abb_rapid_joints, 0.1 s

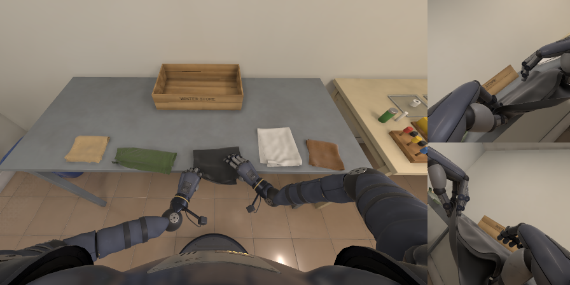R joints 46 32 -123 72 -93 -63 161, 477 -78 -4, 58 54 -60, 44 41 80, 82, tips 14 -2 124, 22 95 125, 4 95 125, -13 95 122, -27 94 107. L joints 8 34 -71 96 -80 -47 113, 428 61 19, 66 -23 -72, -68 23 -69, 0, tips 15 -38 126, 22 -53 126, 3 -52 127, -13 -47 122, -28 -49 110. Torso joints 806. Base. Head 0 55. Camera 122 0 706, 57 0 -82, 0 -100 0
T_ROB_R: MoveAbsJ [46.5,31.8,-122.8,72.2,-93.3,-62.6,161.4], vmax, fine, tool0;
T_ROB_R: g_MoveTo 81.7;
T_ROB_R: Set_thumb [14.5,-1.7,124.3];
T_ROB_R: Set_index [21.5,94.8,125.5];
T_ROB_R: Set_middle [4.1,95.4,125.2];
T_ROB_R: Set_ring [-13.0,95.4,121.9];
T_ROB_R: Set_little [-27.0,94.0,107.4];
T_ROB_L: MoveAbsJ [7.8,34.2,-71.4,96.2,-80.0,-47.1,113.5], vmax, fine, tool0;
T_ROB_L: g_MoveTo 0.0;
T_ROB_L: Set_thumb [15.2,-37.9,126.1];
T_ROB_L: Set_index [22.0,-52.8,126.4];
T_ROB_L: Set_middle [3.4,-52.5,127.3];
T_ROB_L: Set_ring [-12.9,-47.3,121.7];
T_ROB_L: Set_little [-28.0,-49.0,109.7];
Set_torso [805.9];
Set_base [0.0,0.0,0.0];
Set_head [0.1,55.0];

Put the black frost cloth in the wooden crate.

T_ROB_R: MoveAbsJ [46.1,32.0,-122.6,73.4,-93.1,-62.7,160.0], vmax, fine, tool0;
T_ROB_R: g_MoveTo 80.6;
T_ROB_R: Set_thumb [15.5,-0.7,124.3];
T_ROB_R: Set_index [21.4,94.5,125.5];
T_ROB_R: Set_middle [3.9,94.7,125.2];
T_ROB_R: Set_ring [-12.0,92.4,121.9];
T_ROB_R: Set_little [-28.0,94.0,107.4];
T_ROB_L: Set_thumb [17.0,-64.5,116.0];
T_ROB_L: Set_index [19.8,-37.6,121.0];
T_ROB_L: Set_middle [4.5,-42.8,122.8];
T_ROB_L: Set_ring [-12.9,-47.8,121.8];
T_ROB_L: Set_little [-27.9,-49.9,109.6];
Set_head [0.1,55.1];
